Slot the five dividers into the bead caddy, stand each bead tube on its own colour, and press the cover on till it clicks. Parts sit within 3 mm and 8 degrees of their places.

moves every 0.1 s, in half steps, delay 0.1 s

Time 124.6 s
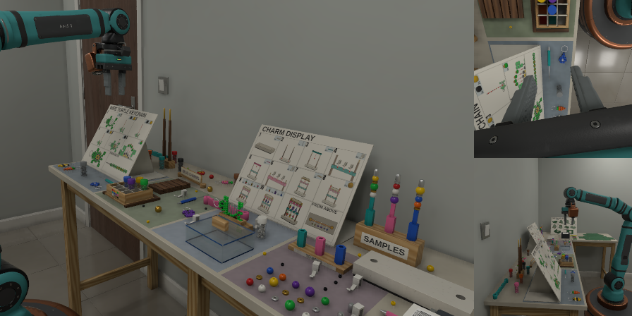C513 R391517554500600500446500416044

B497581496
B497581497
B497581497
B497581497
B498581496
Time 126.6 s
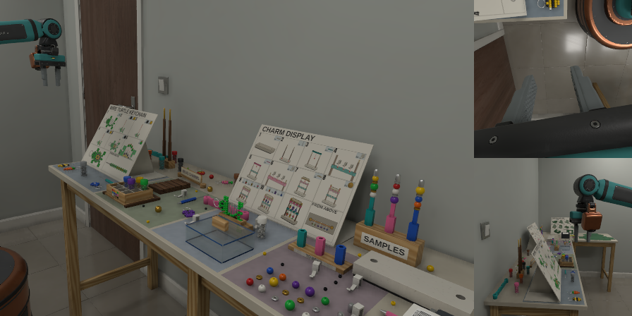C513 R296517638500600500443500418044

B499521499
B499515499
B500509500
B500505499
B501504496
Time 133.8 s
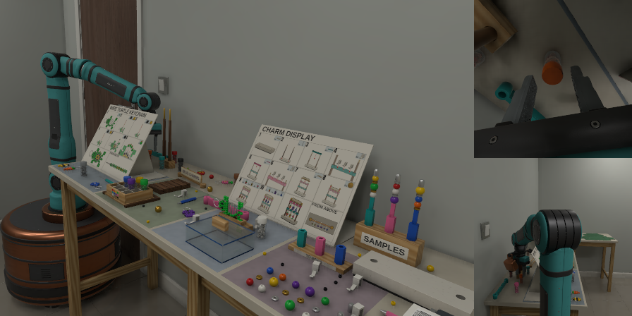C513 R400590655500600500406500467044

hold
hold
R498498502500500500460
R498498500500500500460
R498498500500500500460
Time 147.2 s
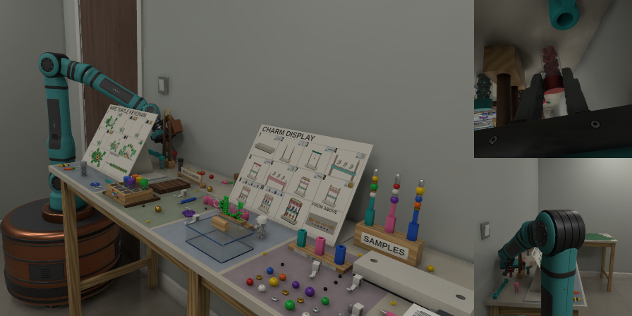C513 R429591656554577466553500585024

R498498500
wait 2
R498484500
R498468500
R498444500
R496426502
R485412509500496498500
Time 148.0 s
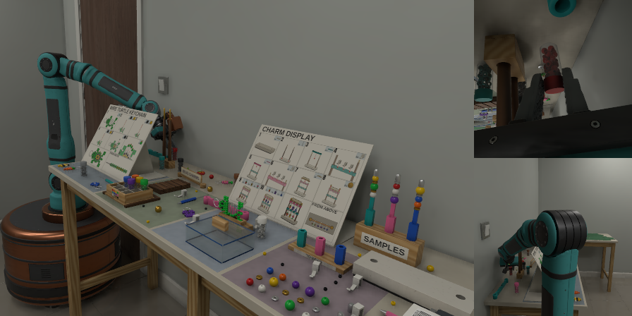C513 R429584656554577466553500585024

R472404518498492498500
R450392524498484498500
R432382526498478498500
R421374510498476498500
R419370487500478498500
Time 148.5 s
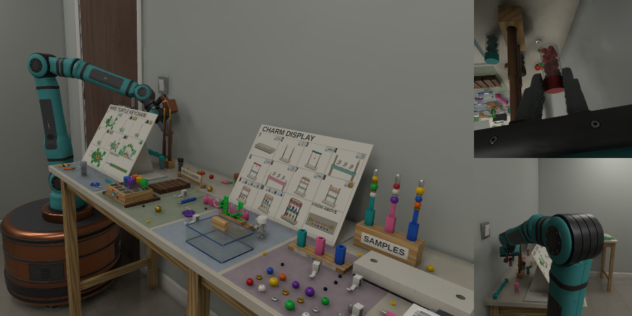C513 R420563660559576471543501590024

R426372454500482500500
R438372429502484502500
R451378410502486502500
R462382397500486502500
R473390385500486500500
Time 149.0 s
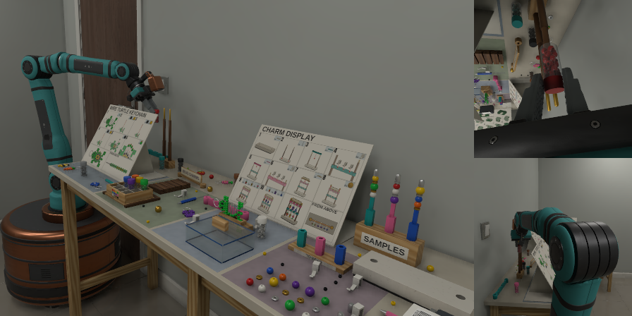C513 R408537646561576480532500595024

R480396376498486500500
R485410368498488500500
R487428362498490500500
R489456363500490500500
R491480363500492500500
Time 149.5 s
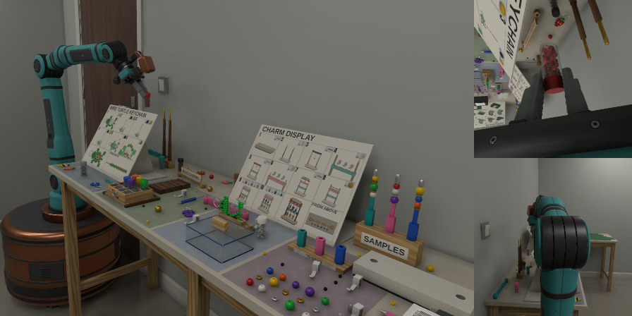C513 R404520619563576485523500597024

R493512365498492500500
R495538365498492500500
R499566367498490500500
R503584370500490500500
R506598374500490500500
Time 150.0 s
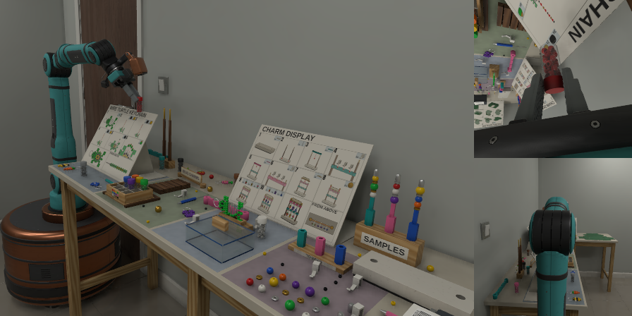C513 R404528592564576490516500599024

R508606380500490502500
R512610385500488502500
R511612387498488500500
R513612389498488500500
R513612391498490500500
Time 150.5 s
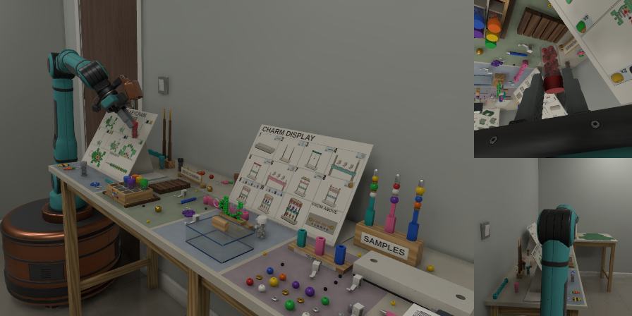C513 R407551567564577495508500600024

R512604399500490500500
R511594411500492500500
R508572432500494500500
R506550454500496500500
R502524476
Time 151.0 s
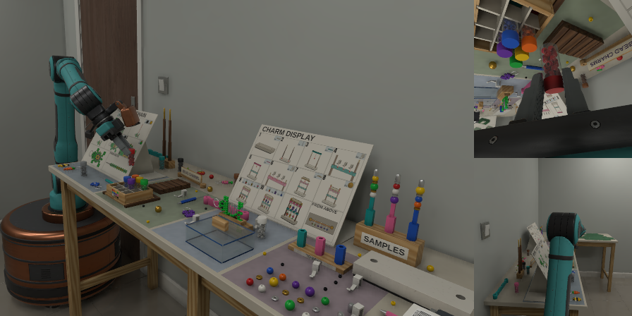C513 R409570550564577499502500600024

hold
hold
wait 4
R502496504
R501496506
hold
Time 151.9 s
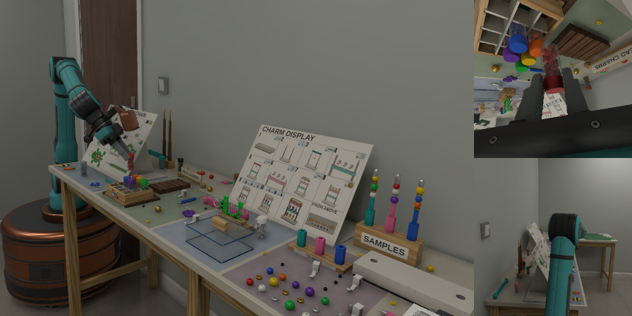C513 R409571548564577499502500600024

hold
hold
R500508502
R498520502
R498540502
R498552502
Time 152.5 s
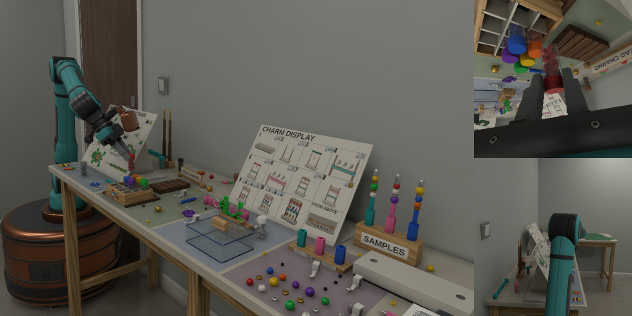C513 R409573549564577499502500600024

R500556502
R500550502
R500544504
R500542504
R500536504
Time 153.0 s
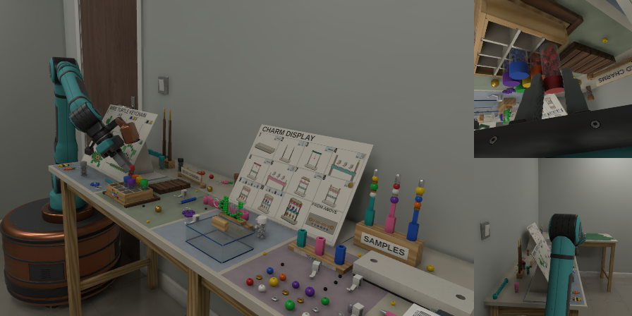C513 R409584548564577499502500600024

R500530502
R498518502
hold
hold
hold
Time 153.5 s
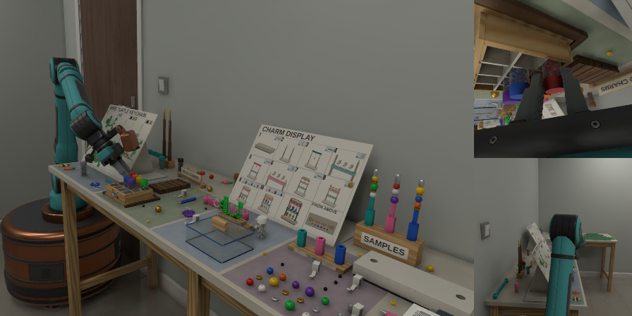C513 R409589549564577499502500600024

R500498502500500502510
R500498502500500500507
hold
hold
hold
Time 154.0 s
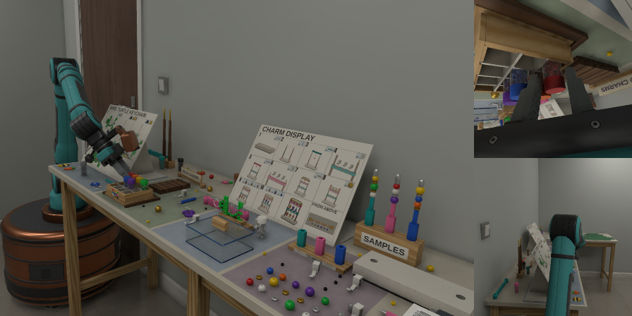C513 R409589548564577499502499600031

hold
R500482502
R500466504
R499442508498500502500
R499422516500500504500
R493404540499498508500
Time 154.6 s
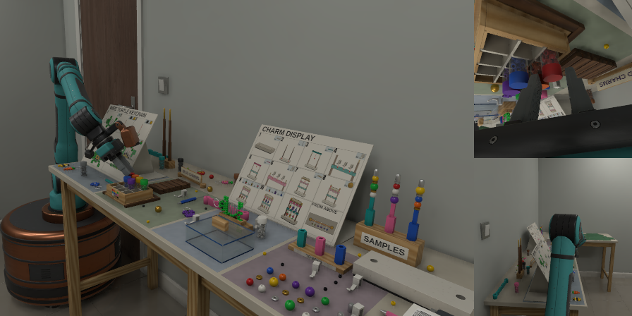C513 R409582549564577499502500600031

R487390565501498512500
R480384591499498516500
R479382607499498518513
R478384615500498520500
R478386619500498520500
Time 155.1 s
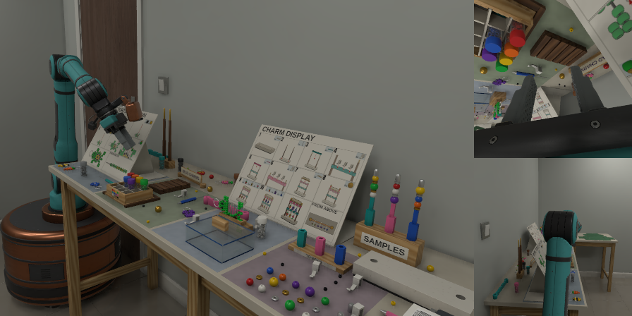C513 R406560566555583500500500600044

R478390621500498520500
R478392623500498520500
R479396627501498518500
R481402631501498518500
R484414639501498518500
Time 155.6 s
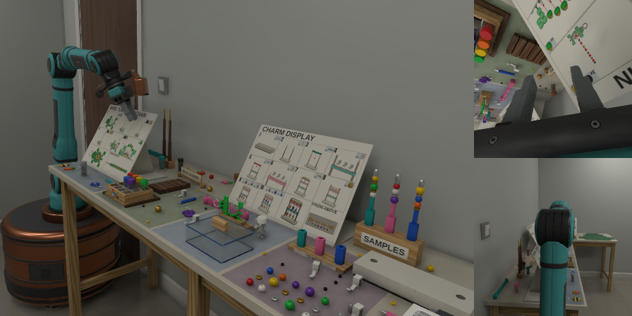C513 R401538591543590500499500600044

R488426646501498518500
R493446652501498518500
R497466658501500518500
R497496660500500520500
R495522658500502520500
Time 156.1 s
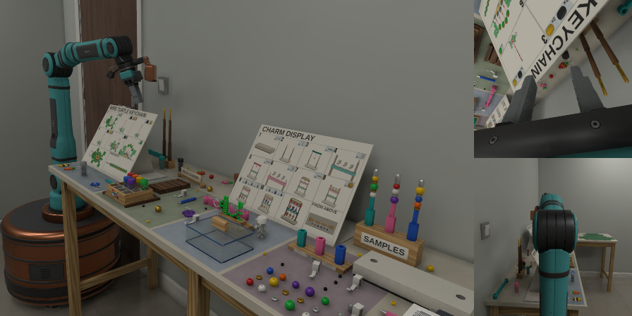C513 R400528622531595499499501600044

R489550652500502520500
R484572641502504518500
R475590630502506518500
R470604620502506518500
R461616609501506518500
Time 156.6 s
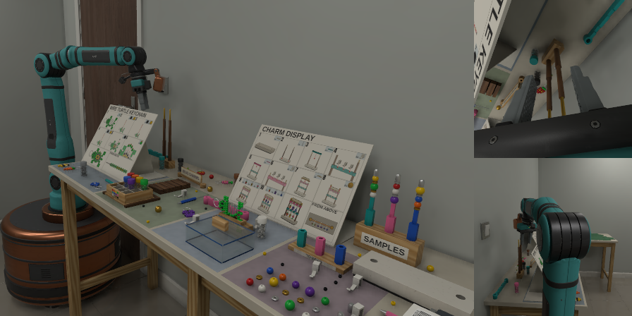C513 R397542650518598498502501600044

R456624599501506518500
R447630586502506518500
R444632576502506518500
R443626561503506516500
R444612552503506512500
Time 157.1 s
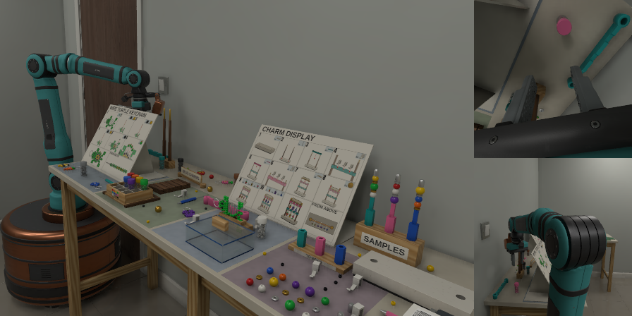C513 R387569668505600498506501600044

R455584536503504510500
R466558525
R481530514
hold
hold
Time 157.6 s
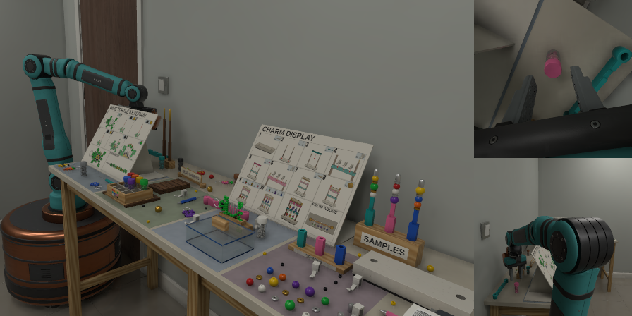C513 R380581673500600500508500600044

hold
hold
hold
R498498498
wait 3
R498508500
R496520500
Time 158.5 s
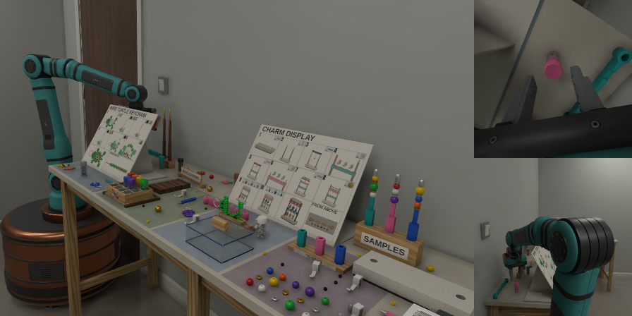C513 R380582672500600500508500600044

R496536500
R496544500
R498544502
R498534502
R498520502
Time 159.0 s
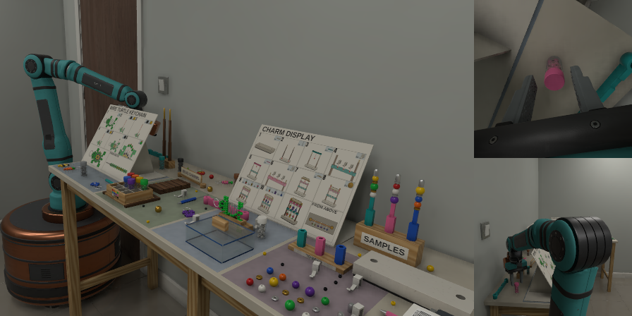C513 R380590672500600500508500600044

hold
hold
R498500500500500500460
R498498500500500500460
R498498500500500500460
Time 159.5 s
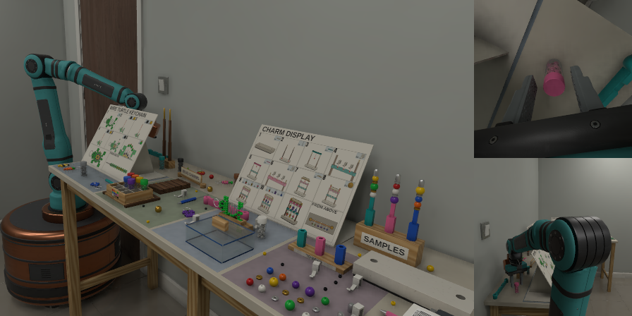C513 R380591672500600500508500600025

R500498500500500500475
hold
hold
R498498502
hold
hold
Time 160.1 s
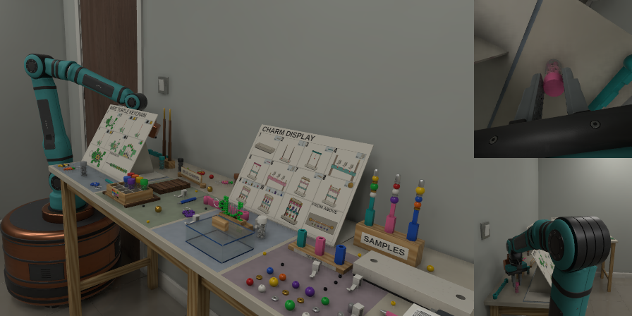C513 R380591672500600500508500600024

hold
R498484500
R498468500
R498444500
R500426500
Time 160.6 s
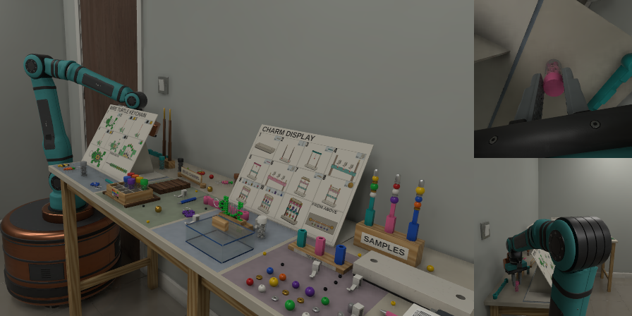C513 R380587672500600500508500600024

R507410493500496500500
R517400483500490500500
R535388463500482500500
R549378446500474502500
R554370426500468502500
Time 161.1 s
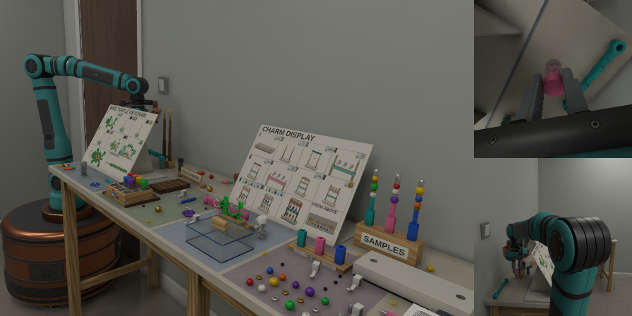C513 R385567668500600500500500600024

R553370416500462500500
R550372406500460500500
R548376402500460498500
R549380396500460500500
R547384390500460500500
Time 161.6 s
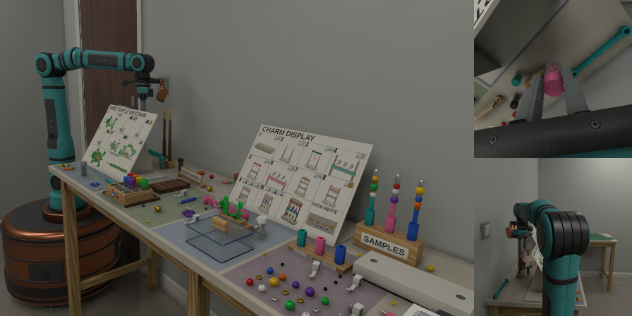C513 R396541649500600501473499596024

R544390383498458500500
R538398375498458500500
R533412364498458500500
R528428356500458500500
R523454347500456502500
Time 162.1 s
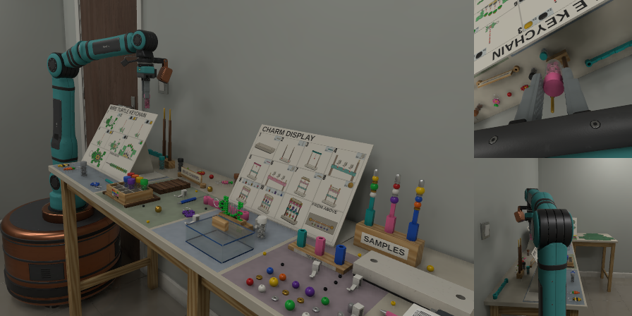C513 R404521624501600501446500584024

R519482345498456502500
R517512345498456502500
R515538347498458500500
R517560349498458500500
R518574353498460500500
